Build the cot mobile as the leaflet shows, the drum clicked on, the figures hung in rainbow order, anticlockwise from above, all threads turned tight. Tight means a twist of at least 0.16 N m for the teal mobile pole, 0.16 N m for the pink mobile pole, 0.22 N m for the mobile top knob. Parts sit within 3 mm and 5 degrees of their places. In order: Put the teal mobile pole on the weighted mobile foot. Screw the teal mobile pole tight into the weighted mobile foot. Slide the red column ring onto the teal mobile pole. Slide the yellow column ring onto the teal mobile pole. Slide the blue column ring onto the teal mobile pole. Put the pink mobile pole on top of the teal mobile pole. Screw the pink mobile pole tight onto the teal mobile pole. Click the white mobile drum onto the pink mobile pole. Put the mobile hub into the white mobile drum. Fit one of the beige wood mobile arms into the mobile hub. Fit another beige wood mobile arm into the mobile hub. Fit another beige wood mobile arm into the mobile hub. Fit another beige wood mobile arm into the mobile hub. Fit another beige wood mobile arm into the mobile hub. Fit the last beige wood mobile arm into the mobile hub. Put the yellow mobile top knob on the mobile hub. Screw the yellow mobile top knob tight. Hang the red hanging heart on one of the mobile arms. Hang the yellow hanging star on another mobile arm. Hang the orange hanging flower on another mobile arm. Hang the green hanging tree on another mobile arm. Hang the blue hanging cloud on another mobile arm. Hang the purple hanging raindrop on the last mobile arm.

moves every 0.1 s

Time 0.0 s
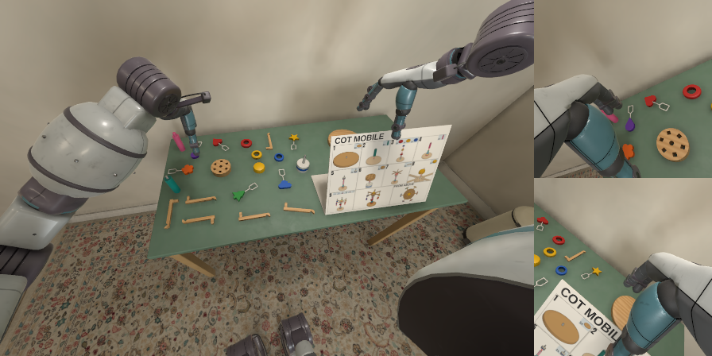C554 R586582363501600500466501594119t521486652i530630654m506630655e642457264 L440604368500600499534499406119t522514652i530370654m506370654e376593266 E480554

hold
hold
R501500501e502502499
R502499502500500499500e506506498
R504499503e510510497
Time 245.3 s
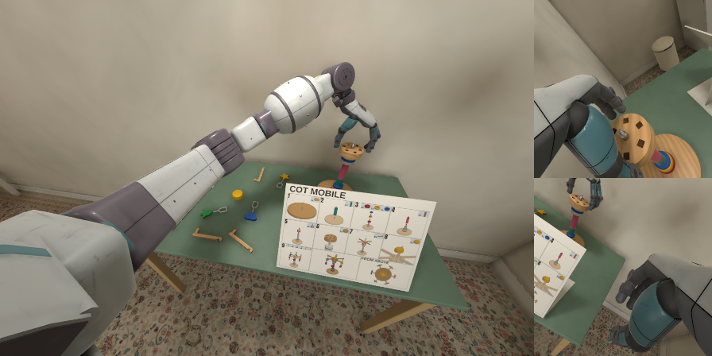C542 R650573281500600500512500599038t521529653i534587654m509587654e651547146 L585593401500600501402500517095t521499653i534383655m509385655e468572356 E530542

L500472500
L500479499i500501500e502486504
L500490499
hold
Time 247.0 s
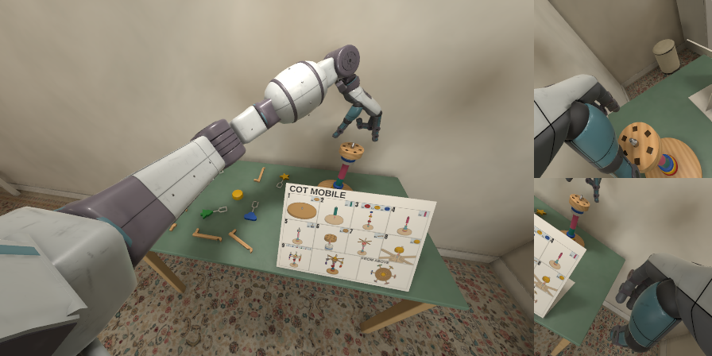C542 R650573281500600500512500599038t521529653i534587654m509587654e651547146 L585584401500600501401500517084t521514652i522373654m508446593e469567357 E530542

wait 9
L492498502500497499500t500494502i499503501
L482495505500492499500t500490502i499506501
L465493510500486499500t500488501i500509501
L454491512500481498500t500490500i500509500
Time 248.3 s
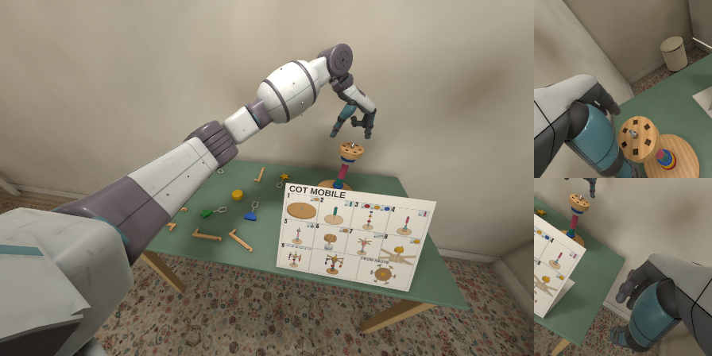C542 R650573281500600500512500599038t521529653i534587654m509587654e651547146 L579582402501600501400500507069t521504654i521383656m508446593e461569358 E530542

L445493514500478498500t500491499i500505498
L443496514500477498500t500491500e438507498
L442501513500478498500t500490500i500503499e438506495
L443505513500478499500t500490496i500506500e441506492
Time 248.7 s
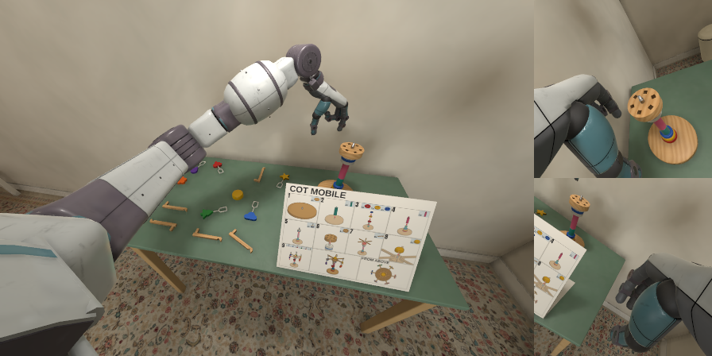C542 R650573281500600500512500599038t521529653i534587654m509587654e651547146 L556580408503600502403504476054t521492653i521389654m508446593e437572357 E530542

L443509512500479499500t501490489i500510496e444506489
L443511512500479499500t502490485i501511490
L443515511500479500500t502493486i502510486
L444517511499480500500t501495490i502507487
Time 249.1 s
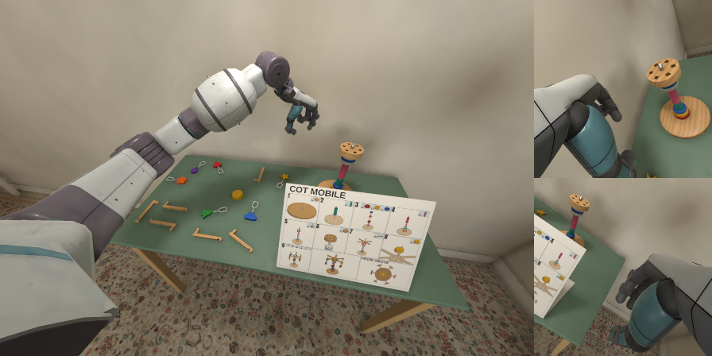C542 R650573281500600500512500599038t521529653i534587654m509587654e651547146 L533585413504600503415505448033t523479639i523403645m508446593e414575352 E530542

L445518510500480500500
L446520510500481501500t500498497i499499501
L446522510500481501500t501495498i500502503m500500498e457497481
L447523510499481501500t500501502i500500499m501500500e458495480
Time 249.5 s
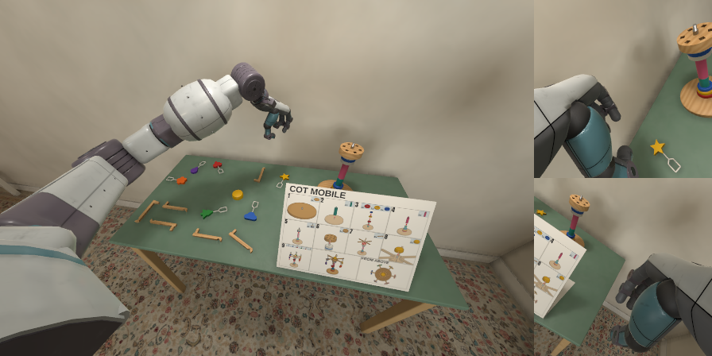C542 R650573281500600500512500599038t521529653i534587654m509587654e651547146 L511593417503600504432505427028t524475633i523406640m508446592e396575345 E530542

L447525509500481500500t500497502i501507496m500500499
L447525509500482500500t500492500i502511495m500500496
L448526509500482501500t501486497i502514495
L448526509499482501500t500503499i500496499m500500502
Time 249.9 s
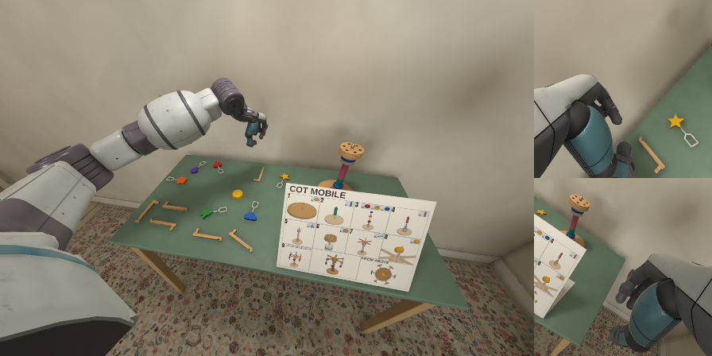C542 R650573281500600500512500599038t521529653i534587654m509587654e651547146 L489603421502600504454504412015t524467634i526418635m508446588e380573336 E530542

L449528508499482501500t500509500i499490500
L448528508499482500500
L449528509500483500500e474487482
L448527509500483501500
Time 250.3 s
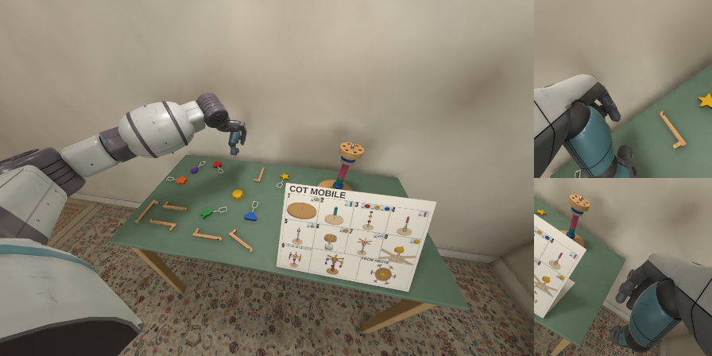C542 R650573281500600500512500599038t521529653i534587654m509587654e651547146 L468614424501600503477503403028t524475634i525408635m508446592e369569328 E530542

L449527508500482501500
L449528508500482500500
L448528509500482500500
L448528509500482500500
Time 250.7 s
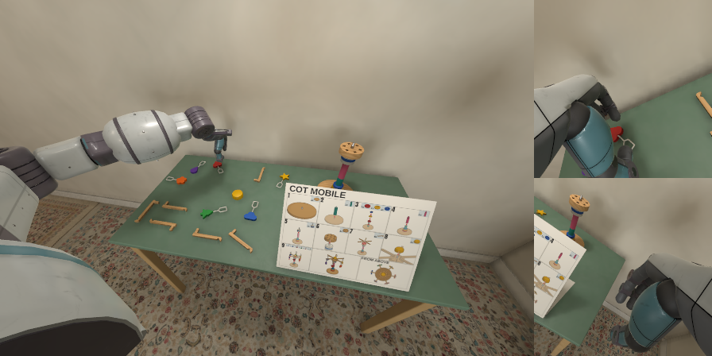C542 R650573281500600500512500599038t521529653i534587654m509587654e651547146 L447625427500600503502503400028t524476634i525408635m508446592e361565322 E530542

L449527509500482500500
L448527509500481501500
L448526509500481501500
L447526509500481501500e495495495
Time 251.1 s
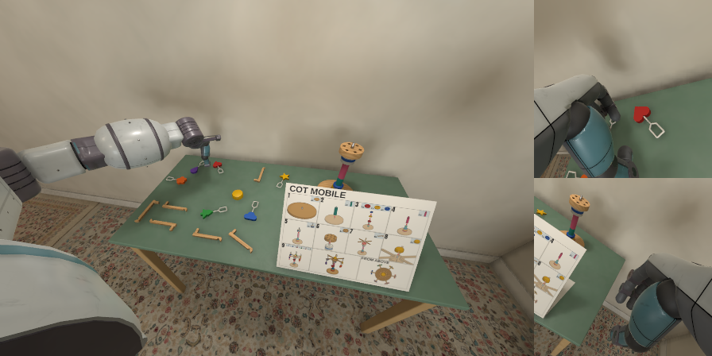C542 R650573281500600500512500599038t521529653i534587654m509587654e651547146 L426636431499600502528502404028t524476634i525408635m508446592e358563318 E530542

L447524509500481500500
L447523509501480500500
L449523509501481501500
L452520509501482501500
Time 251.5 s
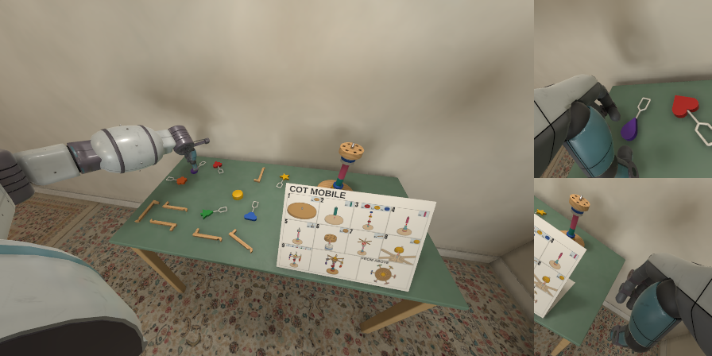C542 R650573281500600500512500599038t521529653i534587654m509587654e651547146 L404646435499600503553503415028t524476634i525408635m508446593e357563317 E530542

L464514507500486501500
L477508504500491501500
L490503502500496501500
hold
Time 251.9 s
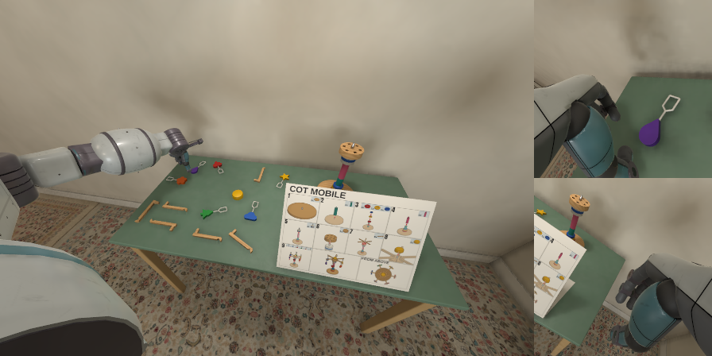C542 R650573281500600500512500599038t521529653i534587654m509587654e651547146 L394650437498600502564503423028t524476634i525408635m508446593e357565317 E530542

hold
hold
hold
L505507505
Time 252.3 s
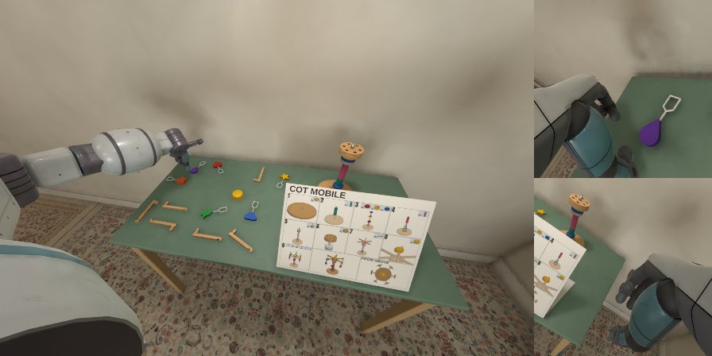C542 R650573281500600500512500599038t521529653i534587654m509587654e651547146 L393650437498600502564503424028t524476634i525408635m508446593e358565317 E530542

L511515509500501500500
L517524513500503500500
L517527514501503500500
L512526509501502500500
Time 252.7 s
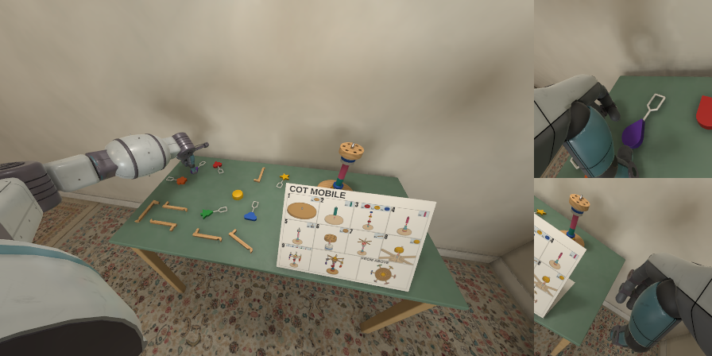C542 R650573281500600500512500599038t521529653i534587654m509587654e651547146 L398656441498600502563503422028t524476634i525408635m508446593e363574320 E530542

L506520504e508511504
L501513501
L500508500
hold
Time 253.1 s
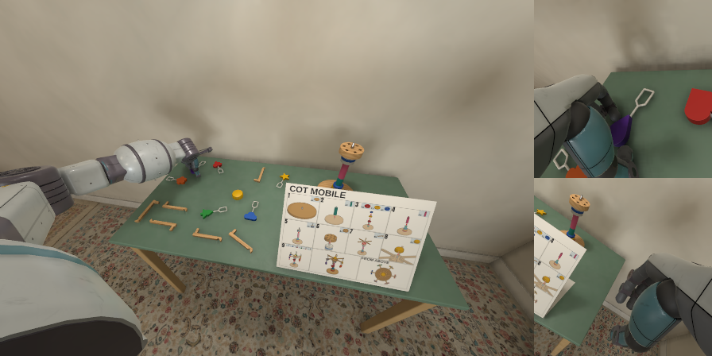C542 R650573281500600500512500599038t521529653i534587654m509587654e651547146 L400663443498600503562504421028t524476633i525408635m508446593e366577321 E530542

hold
hold
Lt500498500i500502500
L499503499t500495500i501505500
Lt500491500i501508500
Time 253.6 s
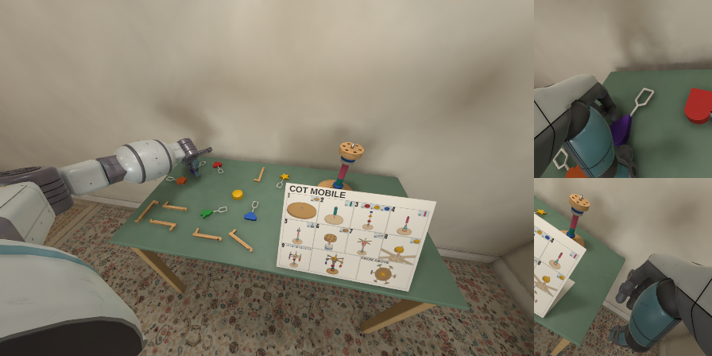C542 R650573281500600500512500599038t521529653i534587654m509587654e651547146 L400664442498600503562503421026t524474633i525410635m508446593e365577321 E530542

Lt500489500i501510500
Lt500494501i499500500
Lt500502500i500500499m500500499
Lt500500499i500503498m500500496
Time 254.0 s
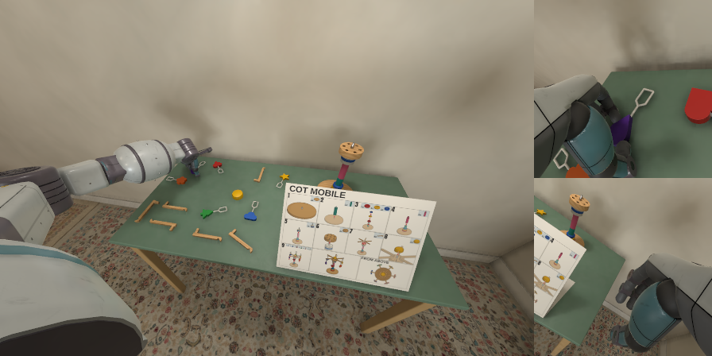C542 R650573281500600500512500599038t521529653i534587654m509587654e651547146 L400664442498600503562503421018t524468633i525413636m508446592e365577321 E530542

L499502500i501505498
L500498500t500498500i501505499m500500496
L500492500500501500500t500497500i500505499m500500496
L501481499500503500500t500496499m500500496
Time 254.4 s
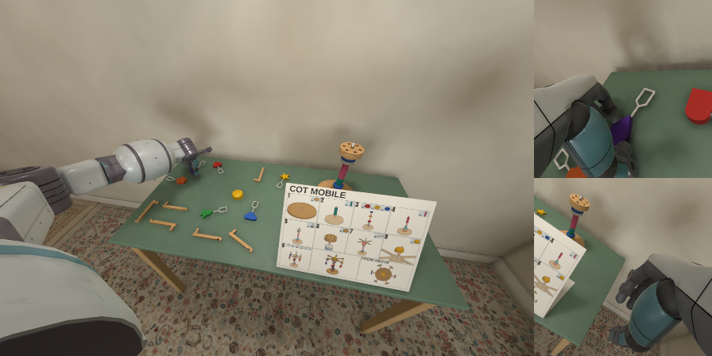C542 R650573281500600500512500599038t521529653i534587654m509587654e651547146 L400663442498600503562503421018t524469633i525415634m508446587e365576321 E530542

L502473497499506500500i501505499m500500496
L504473492499514500500m500500496
L506481488498522499500m501500496
L508488485497529499500
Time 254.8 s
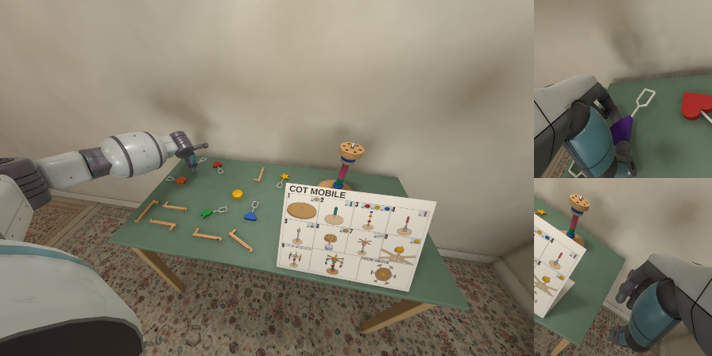C542 R650573281500600500512500599038t521529653i534587654m509587654e651547146 L402653440498600502546502411018t524469633i526415635m509446582e359567318 E530542

L509494483497532498500m500499497
L510496481498534498500
L511497480498534499500
L511496479498535499500
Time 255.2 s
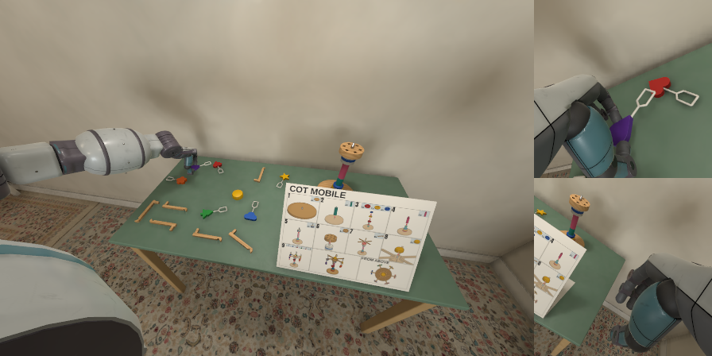C542 R650573281500600500512500599038t521529653i534587654m509587654e651547146 L406651432499600499503499400018t524469633i526415635m509445579e352555313 E530542

L511498478499534499500
L510499479500533499500
L510501479500531499500
L510502479500530498500
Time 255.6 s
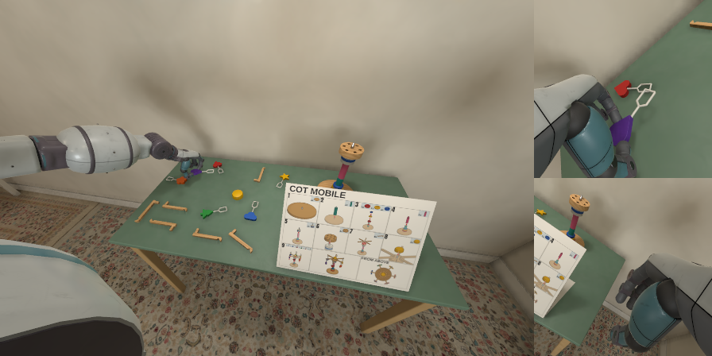C542 R650573281500600500512500599038t521529653i534587654m509587654e651547146 L410650424498600499458499409018t524469633i526415635m509445579e349548310 E530542

L509504479500528498500
L509506478501527498500
L509508478501528498500
L508509478501527498500
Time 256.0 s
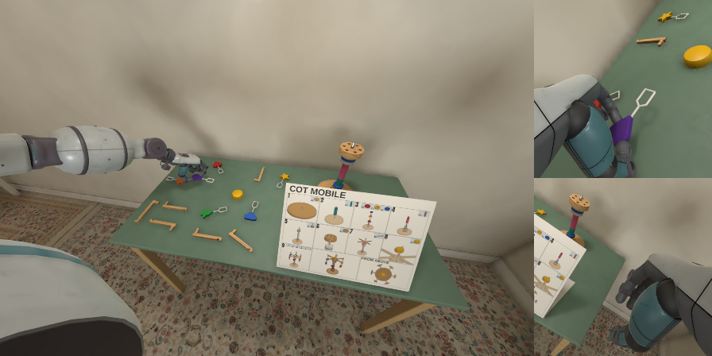C542 R650573281500600500512500599038t521529653i534587654m509587654e651547146 L414652415500600501427501432018t524469633i526415635m509445579e349545309 E530542

L507509482501521497500
L504507487501515498500
L502504493
L501502497
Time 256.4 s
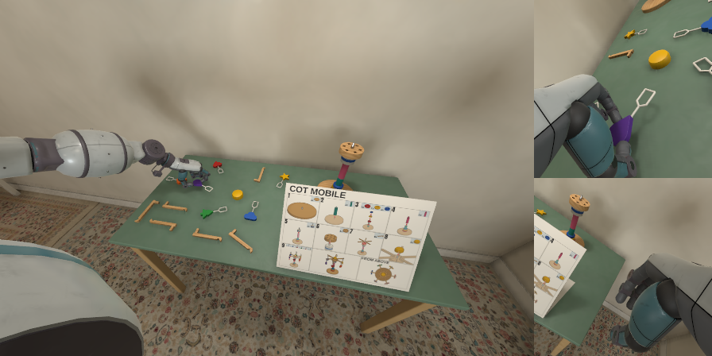C542 R650573281500600500512500599038t521529653i534587654m509587654e651547146 L416655409503600503413504450018t524469633i526415635m509445579e349546309 E530542

hold
L500500500499500499500
hold
hold
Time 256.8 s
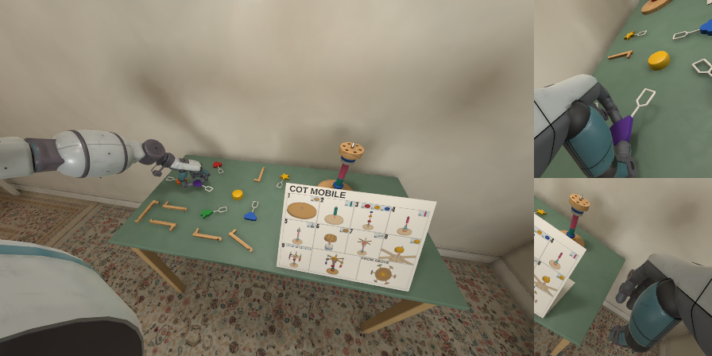C542 R650573281500600500512500599038t521529653i534587654m509587654e651547146 L416655409504600502413504450018t524469633i526415635m509445579e349547309 E530542

hold
hold
L500507500
L500513500
L500516499
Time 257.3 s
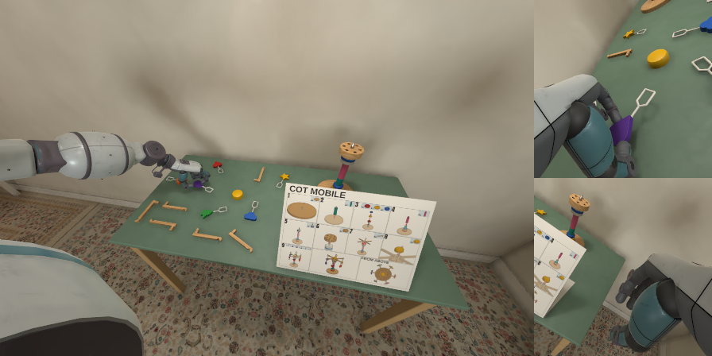C542 R650573281500600500512500599038t521529653i534587654m509587654e651547146 L416657409504600502413504450018t524469633i526415635m509445579e349549310 E530542

L500514500
L500510500500500501500
L500506500
hold
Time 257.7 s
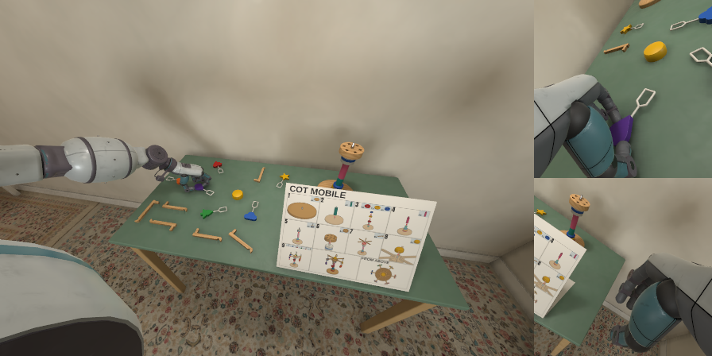C542 R650573281500600500512500599038t521529653i534587654m509587654e651547146 L416662409503600502413503450018t524469633i526415635m509445579e350551310 E530542

hold
hold
Lt500498499i500503499
L500499500t501500500i500501500
Lt500501500i500499500
